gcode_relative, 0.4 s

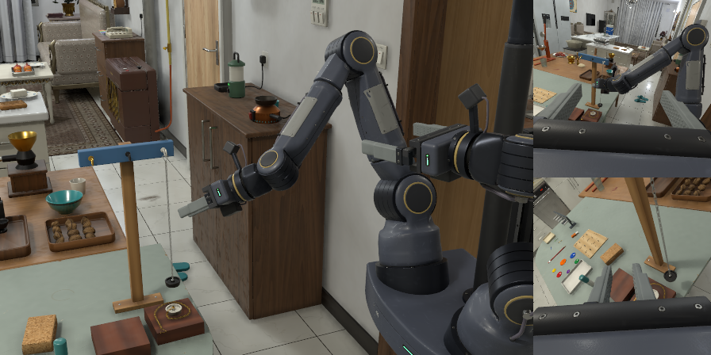R 536 -285 296, 78 -40 -48, -59 -74 -33, 28. L 266 107 549, 35 -93 -7, -93 -36 6, 110. Camera 739 951 832, -28 -90 -35, -96 29 0

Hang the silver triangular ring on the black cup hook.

T1 G91 G1 X8.6 Y-8.8 Z18.9 A-11.6 B-4.3 C-10.0 S27.6
